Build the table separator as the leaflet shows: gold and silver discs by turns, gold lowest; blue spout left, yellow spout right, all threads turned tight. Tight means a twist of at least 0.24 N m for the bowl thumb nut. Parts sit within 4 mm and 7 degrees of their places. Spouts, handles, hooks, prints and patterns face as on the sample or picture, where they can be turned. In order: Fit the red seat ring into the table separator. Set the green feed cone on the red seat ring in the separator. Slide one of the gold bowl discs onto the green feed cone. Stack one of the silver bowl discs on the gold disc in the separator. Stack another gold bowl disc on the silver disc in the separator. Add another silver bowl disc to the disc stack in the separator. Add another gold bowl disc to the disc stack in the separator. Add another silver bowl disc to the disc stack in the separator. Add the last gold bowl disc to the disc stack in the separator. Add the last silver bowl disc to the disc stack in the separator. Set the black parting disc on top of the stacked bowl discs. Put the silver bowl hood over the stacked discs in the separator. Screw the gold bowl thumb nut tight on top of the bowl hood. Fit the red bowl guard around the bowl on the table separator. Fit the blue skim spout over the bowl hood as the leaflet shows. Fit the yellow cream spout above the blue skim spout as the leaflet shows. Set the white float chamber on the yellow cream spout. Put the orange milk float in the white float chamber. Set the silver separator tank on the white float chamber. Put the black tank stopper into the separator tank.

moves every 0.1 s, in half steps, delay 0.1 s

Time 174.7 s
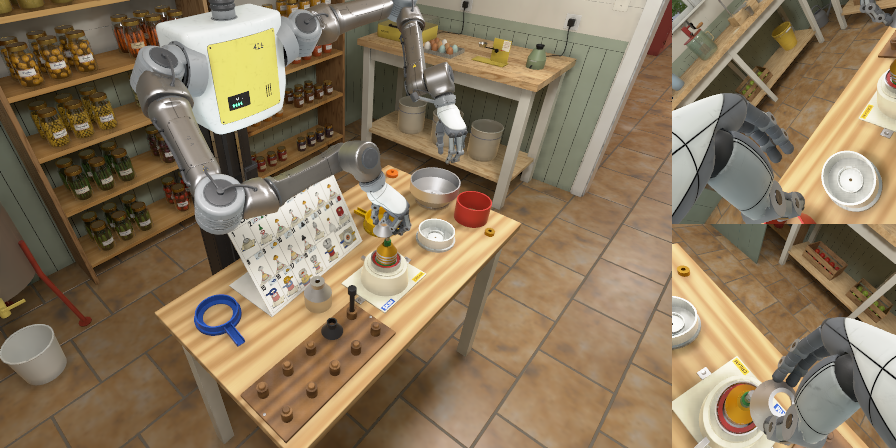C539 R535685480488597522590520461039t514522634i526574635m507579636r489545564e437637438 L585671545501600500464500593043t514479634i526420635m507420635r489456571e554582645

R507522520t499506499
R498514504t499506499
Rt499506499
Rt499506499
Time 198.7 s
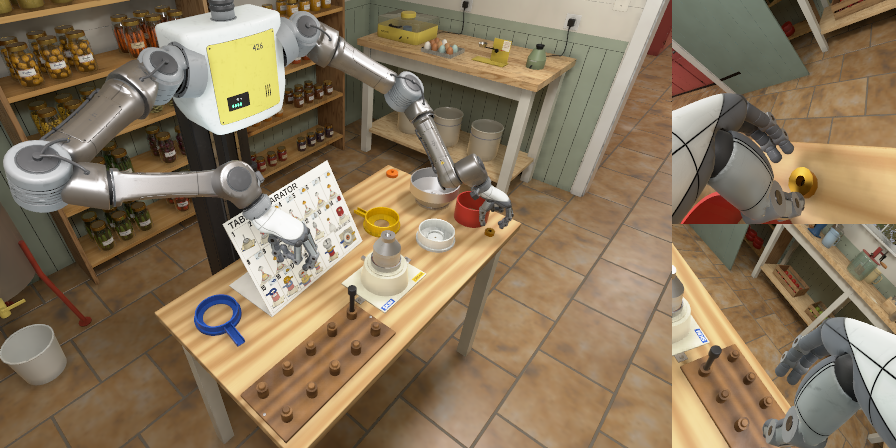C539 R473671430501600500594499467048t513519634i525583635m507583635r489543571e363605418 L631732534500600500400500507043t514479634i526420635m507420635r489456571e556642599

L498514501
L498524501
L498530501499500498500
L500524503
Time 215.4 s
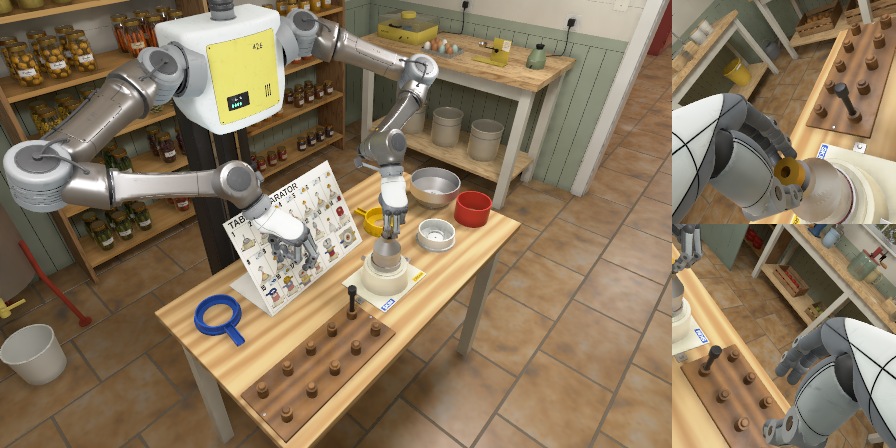C539 R473671430501600500594499467048t513519634i525583635m507583635r489543571e363605418 L534693482501600501508499600026t515471634i526430636m507428635r489453560e566617586

L500498503500580503500t500486497
L500498503500554503500t500486497
L500498503501540502500t500486496
Re504502499 L502498503502536499500t500486496e486428429
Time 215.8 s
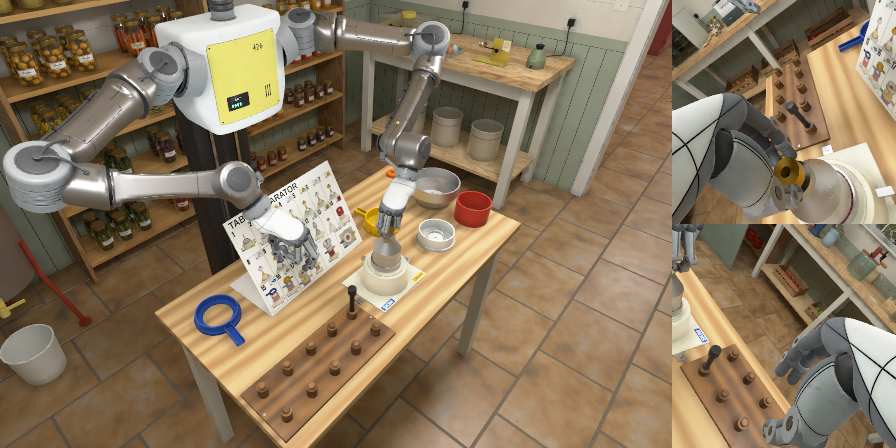C539 R473671430501600500594499467048t513519634i525583635m507583635r489543571e363605418 L535693482500600500553500585026t515471634i526429636m507428635r489453560e568592573

L501498502500538497500t500486496
L500500503502546499500t500487497i499507498
L500500503503566500500t500487497
L500498503501586502500t500487497e487574472
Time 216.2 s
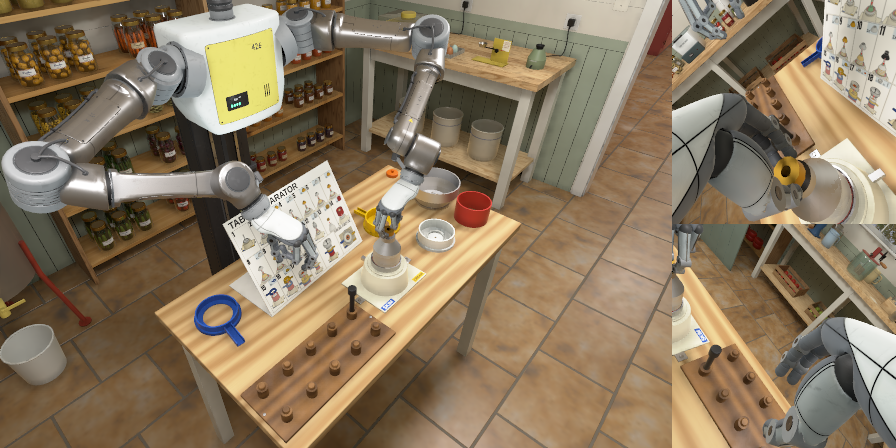C539 R473671430501600500594499467048t513519634i525583635m507583635r489543571e363605418 L535693482501600500580499560026t515471634i526429636m507428635r489453560e566596568

L500498503501600502500t500487497
L500500503503608500500t500487497e464546415
L500500503503610500500t500488497
L500498503502612499500t500488497e449522401
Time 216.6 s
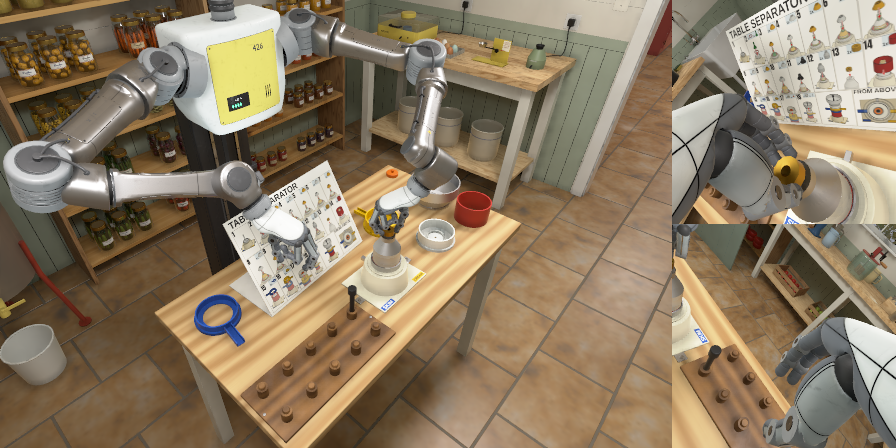C539 R473671430501600500594499467048t513519634i525583635m507583635r489543571e363605418 L535693482500600499599500487026t515470634i527429636m507428635r489453560e560606554

L500498503502612499500t500487497
L500500503503610498500t500487497e444508412
L500498503503596498500t500487497
L500498503502576496500t500489497i499506498
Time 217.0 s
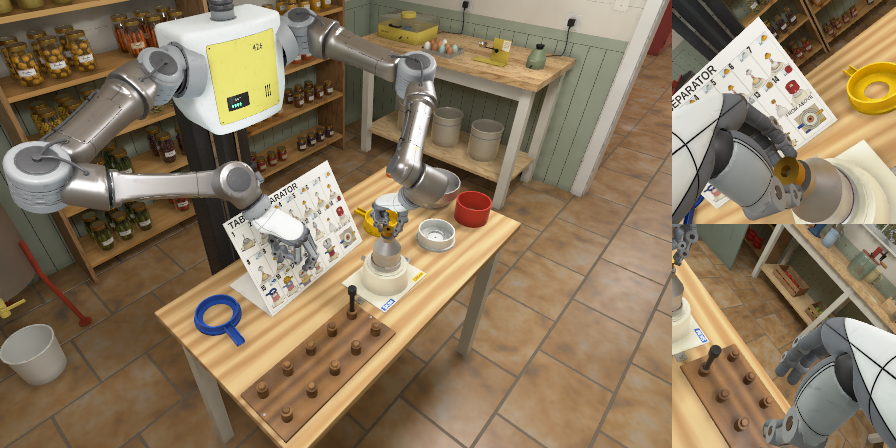C539 R473671430501600500594499467048t513519634i525583635m507583635r489543571e363605418 L535693482499600499560500420026t515470634i527429636m507428635r489453560e551607538

L501500504502526496500t500495499i499503499m500503499
L501498504502470499500t500501500i500499500m500499500e502504503
L498498504500426500500
L498500504500402500500t500501500i500499500m500499500e534504554
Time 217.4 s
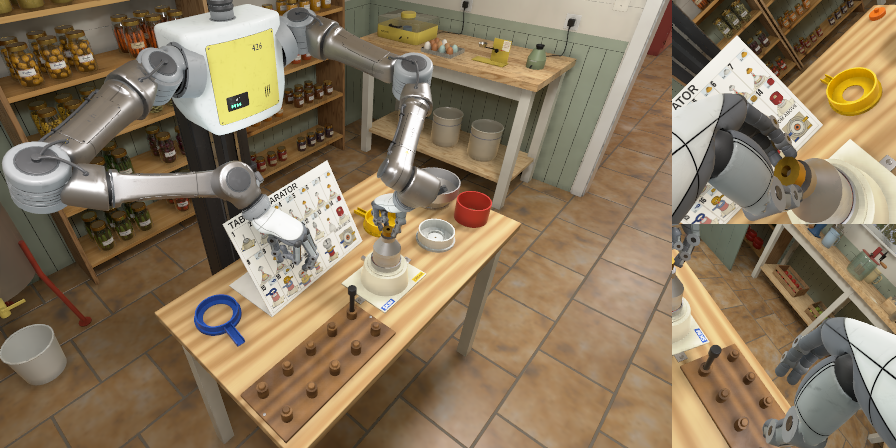C539 R473671430501600500594499467048t513519634i525583635m507583635r489543571e363605418 L535693482500600500570500429029t515472634i527427636m507427635r489453560e552607539

L501500504500390500500m500499500
L502498506500388500500t500501500i500498500m500497500e547496582
L500498507500388500500t500503500i500497500m500497500
L501496504498390501500e539478585
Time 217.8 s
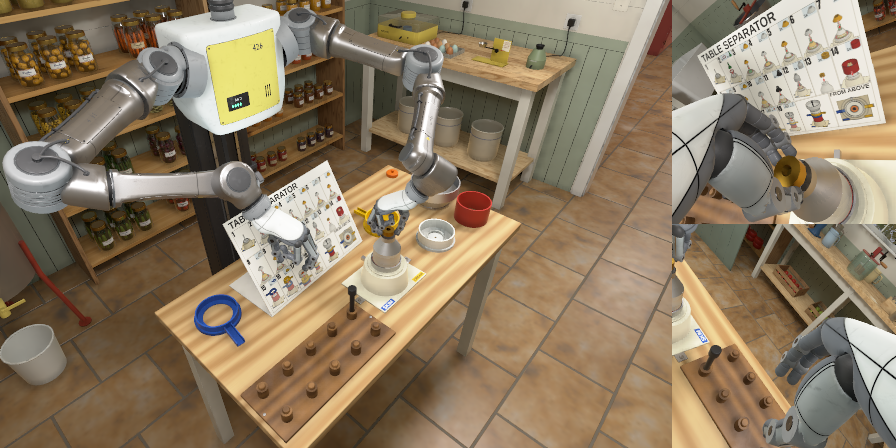C539 R473671430501600500594499467048t513519634i525583635m507583635r489543571e363605418 L535694482501600501600499503033t515474634i527425636m507424635r489453560e562605557

L501498504498396501500i500497500r500501502
L501498504497402500500i499499500r500501505e523450555
L498498504497416500500r500503507
L497496502497440502500r500502507
